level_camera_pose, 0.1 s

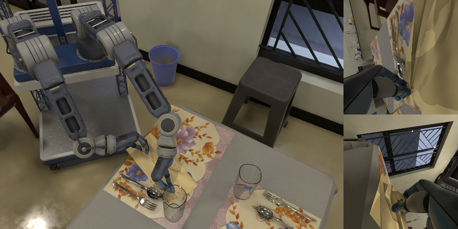R -80 910 587, 70 70 -13, 66 -56 50, 0, tips 10 33 106, 15 41 105, 2 41 106, -11 38 102. L 11 903 431, 49 76 -43, 78 -16 60, 0, tips 14 -34 106, 19 -43 106, 4 -33 102, -11 -38 102. Camera 937, 1 77 64, 100 -2 0
R480728397570570487566444550000t500500500i500500500m500500500r500500500 L503726358549576457578484560000t500500500i500500500m500500500r500500500

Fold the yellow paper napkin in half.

R479728396t504523492i502488495m501493497 Lt503467485i496518492m501501499r500499500
